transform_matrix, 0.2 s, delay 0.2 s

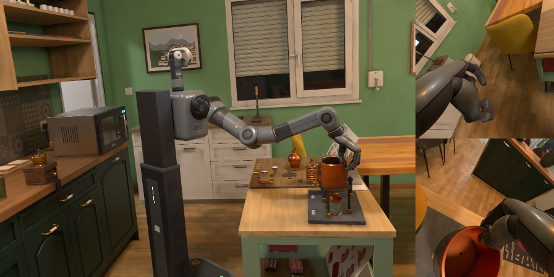R 216 -862 1003, -8 14 -99, 48 -86 -16, 0, tips 17 37 124, 24 54 125, 6 53 125, -13 48 121. L 521 351 1056, 0 0 -100, -100 9 0, 17, tips 17 -23 108, 26 -69 109, 6 -44 75, -13 -40 66. Base. Camera -1165 -1654 1464, 63 75 -20, 75 -65 -8
right matrix: 0.874 0.481 -0.076 0.216 0.487 -0.862 0.141 -0.862 0.002 -0.160 -0.987 1.003; gripper: 0.000; thumb: 0.017 0.037 0.124; index: 0.024 0.054 0.125; middle: 0.006 0.053 0.125; ring: -0.013 0.048 0.121
left matrix: -0.087 -0.996 -0.002 0.521 -0.996 0.087 0.001 0.351 -0.001 0.002 -1.000 1.056; gripper: 0.017; thumb: 0.017 -0.023 0.108; index: 0.026 -0.069 0.109; middle: 0.006 -0.044 0.075; ring: -0.013 -0.040 0.066
base: 0.000 0.000 0.000

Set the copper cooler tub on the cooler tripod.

right matrix: 0.874 0.481 -0.077 0.216 0.487 -0.862 0.143 -0.862 0.002 -0.163 -0.987 1.003; gripper: 0.019; thumb: 0.017 0.025 0.123; index: 0.025 0.067 0.124; middle: 0.006 0.067 0.124; ring: -0.014 0.063 0.121
left matrix: -0.089 -0.996 -0.002 0.521 -0.996 0.089 0.002 0.351 -0.002 0.002 -1.000 1.056
